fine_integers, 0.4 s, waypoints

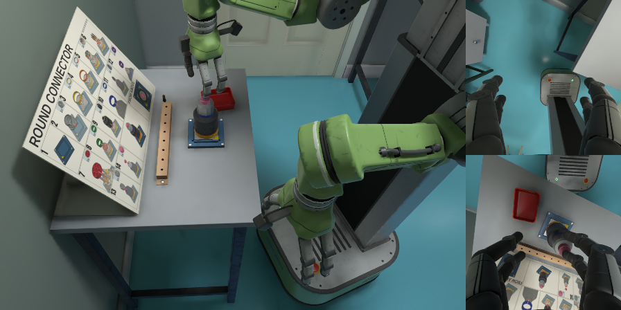R 409 -232 150, 0 0 -100, -7 100 0, 64, tips 19 -40 147, 18 40 147, -18 40 147, -18 -40 147. L 404 201 154, 0 0 -100, 0 -100 0, 126, tips 18 74 147, 18 -74 147, -18 -74 147, -18 74 147. Base. Camera 627 383 749, -26 -52 -81, -92 40 4
40909,-23198,15023,1099,-31376,-64,6416,1887,-4025,14688,1842,3991,14666,-1842,4034,14670,-1842,-4005,14667,40397,20067,15437,31413,7,-17,12610,1842,7401,14657,1842,-7408,14653,-1842,-7408,14653,-1842,7409,14653,0,0,0

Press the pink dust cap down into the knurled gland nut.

40549,-23372,13749,1099,-31392,55,6360,1887,-3999,14686,1842,3955,14664,-1842,4006,14666,-1842,-4006,14667,40383,20076,15440,31409,6,-28,12610,1842,7401,14657,1842,-7408,14653,-1842,-7408,14653,-1842,7409,14653,-9,3,2
